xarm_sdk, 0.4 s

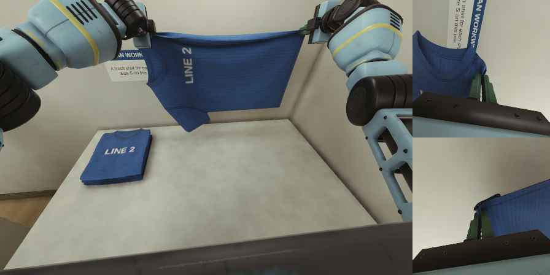R 781 -469 553, 95 1 -32, -32 0 -95, 4. L 780 141 552, 95 1 -32, 32 0 95, 6. Base. Head -6 43. Camera 99 -8 644, 73 -7 -68, -10 -99 0
right.set_servo_cartesian([780.7, -468.8, 553.1, -108.7, 0.2, -89.5])
right.set_gripper_position(30)
left.set_servo_cartesian([780.3, 141.3, 551.9, 108.4, -0.1, 90.8])
left.set_gripper_position(44)
base.move(0.0, 0.0, 0.0)
head.move(-5.8, 43.1)

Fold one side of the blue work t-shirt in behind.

right.set_servo_cartesian([779.5, -469.3, 537.7, -110.2, 0.4, -89.4])
right.set_gripper_position(0)
left.set_servo_cartesian([778.7, 141.3, 536.5, 110.7, -0.3, 90.7])
left.set_gripper_position(57)
base.move(0.0, -0.1, 0.0)
head.move(-5.6, 43.0)
